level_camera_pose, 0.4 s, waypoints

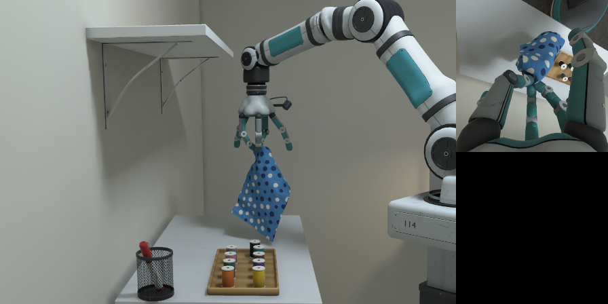R 82 176 1598, 0 100 0, -56 0 -83, 2, tips 0 -9 143, 89 -29 145, 6 7 144, -6 7 144, -89 -29 145. Camera 1410, 0 12 99, 100 2 0
R521544649500600500444500417002t500500500i500500500m500500500r500500500l500500500

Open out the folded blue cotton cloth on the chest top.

R521544649500600500444500417000t500506497i501500500m496496496r504495496
